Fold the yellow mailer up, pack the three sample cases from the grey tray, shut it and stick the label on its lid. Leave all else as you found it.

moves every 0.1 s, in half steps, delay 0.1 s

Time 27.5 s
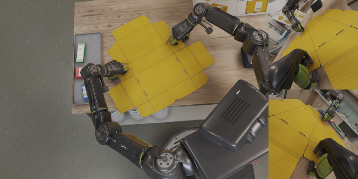C570 R525828428492600496411491454014t517527606i517567608m506543575r490540567l478539559e600769392 L448828383508600505415509449014t517474606i517432608m506457575r490460566l479461559e445780301

R502498497
hold
hold
R495498492 L509498501
R490498489 L514498504
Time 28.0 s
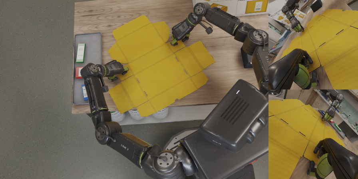C570 R525827428493600496411491454014t517527606i517567608m506543575r490540567l478539559e600769392 L449828383507600505415509449014t517474606i517432608m506457575r490460566l479461559e445780301

R487500490 L515498506
R487500490i499501500 L513498505
R488500488 L513500505
R487498487t500502499 L515500506i500501500
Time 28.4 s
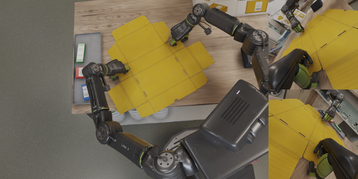C570 R524827427493600496411492455016t517524608i517568608m506543575r490540567l478539559e599769392 L450828384507600504415508448017t517476608i517432608m506457575r490460566l479461559e446781301

R488494488i500499500 L515494506501500498500t500497498
R488486488t500504498i500499500 L514484504t499495497
R488474488t500506497 L514472504
R486462489t500507496 L516462505t499492496
